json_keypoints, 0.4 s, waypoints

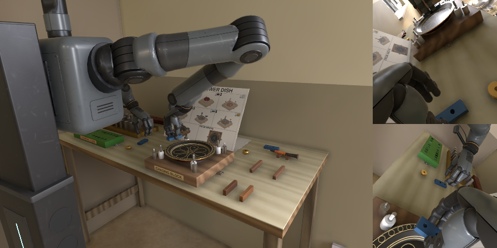R 407 -121 121, 1 0 -100, 38 93 0, 19, tips 17 30 123, 25 66 124, 6 65 124, -13 42 57. L 529 153 58, 0 0 -100, -3 100 0, 40, tips 17 -18 123, 26 -74 124, 6 -75 125, -13 -40 67. Base. Camera -410 -660 469, 83 48 -29, 49 -87 -4
{"right": {"points": [406.7, -121.0, 241.1, 400.1, -139.3, 121.1, 414.8, -102.9, 121.2], "thumb": [16.8, 29.8, 123.1], "index": [25.2, 65.6, 124.3], "middle": [5.6, 65.4, 124.1], "ring": [-13.5, 42.1, 56.6]}, "left": {"points": [529.9, 152.4, 178.1, 528.5, 182.6, 58.2, 530.3, 122.9, 58.0], "thumb": [17.0, -18.4, 123.4], "index": [26.0, -74.3, 124.5], "middle": [5.6, -74.9, 125.1], "ring": [-13.1, -40.3, 67.0]}, "base": [0.0, 0.0, 0.000]}

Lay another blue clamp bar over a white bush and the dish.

{"right": {"points": [358.0, -194.4, 248.2, 359.2, -206.3, 128.2, 356.7, -182.3, 128.2], "thumb": [17.8, 43.0, 119.6], "index": [24.3, 59.1, 122.5], "middle": [5.6, 58.9, 121.9], "ring": [-13.3, 41.3, 57.0]}, "left": {"points": [530.0, 152.6, 178.1, 528.6, 182.8, 58.2, 530.6, 122.8, 58.0], "thumb": [17.1, -18.1, 123.4], "index": [26.0, -74.4, 124.2], "middle": [5.6, -74.9, 124.1], "ring": [-13.2, -40.2, 66.6]}}
